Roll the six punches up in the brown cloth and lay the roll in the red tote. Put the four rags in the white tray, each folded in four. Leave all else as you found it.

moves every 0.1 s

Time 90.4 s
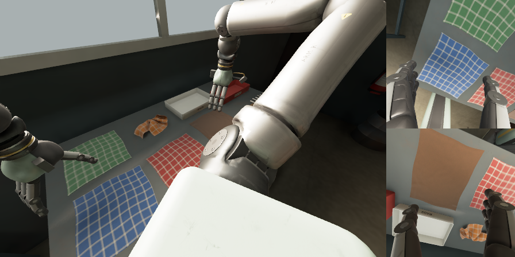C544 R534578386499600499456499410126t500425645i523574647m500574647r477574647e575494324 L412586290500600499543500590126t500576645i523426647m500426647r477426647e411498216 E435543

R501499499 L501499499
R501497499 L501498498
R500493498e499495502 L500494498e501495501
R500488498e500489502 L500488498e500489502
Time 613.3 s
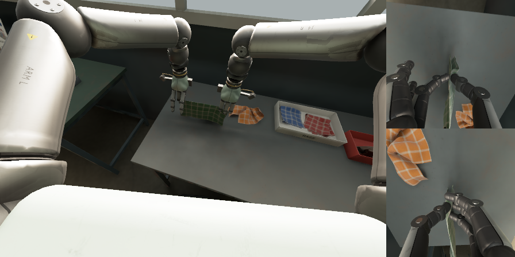C557 R541613356500600500468500405000t500492644i523498644m500510647r477501645e591518306 L488614374500600500531500595000t500508645i523422645m500492647r477422645e436520325 E505556

hold
hold
hold
hold
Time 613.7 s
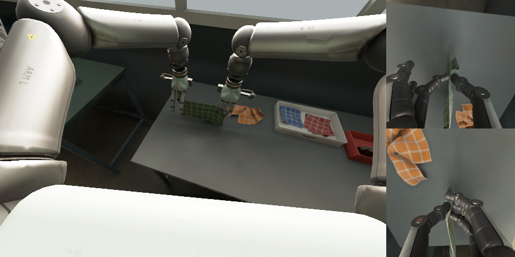C557 R541613356500600500468500405000t500492644i523498644m500510647r477501645e591518306 L488614374500600500531500595000t500508645i523422645m500492647r477422645e436520325 E505556

hold
hold
hold
hold
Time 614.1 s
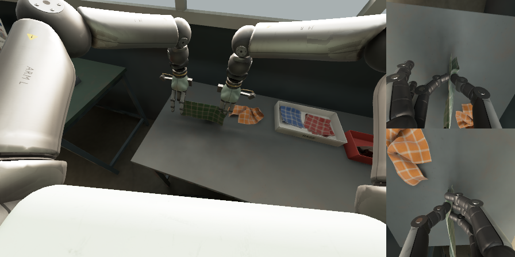C557 R541613356500600500468500405000t500492644i523498644m500510647r477501645e591518306 L488614374500600500531500595000t500508645i523422645m500492647r477422645e436520325 E505556

hold
hold
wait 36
R498503492 L497503492
R495508485 L495508485
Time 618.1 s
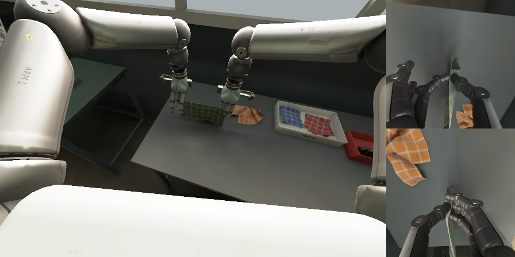C557 R541614355500600500468500405000t500492644i523498644m500510647r477501645e592518306 L488614373500600500532500595000t500508645i523422645m500492647r477422645e435520325 E505556

R494511480 L494511481
R494511480 L493511480
R494512480 L494512480
R494513482 L494513481
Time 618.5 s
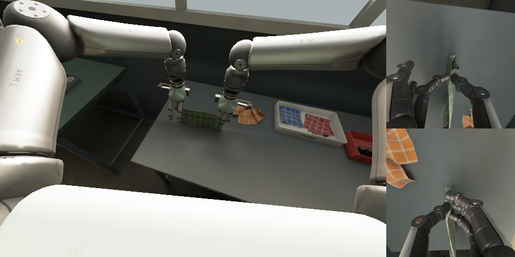C557 R538620346500600500468500405000t500492644i523498644m500510647r477501645e594521306 L485620364500600501532499595000t500508645i523422645m500492647r477422645e428522325 E505556

R494514482 L494514482
R494514482 L495514482
R495514482 L495514482
R495514481 L494514481
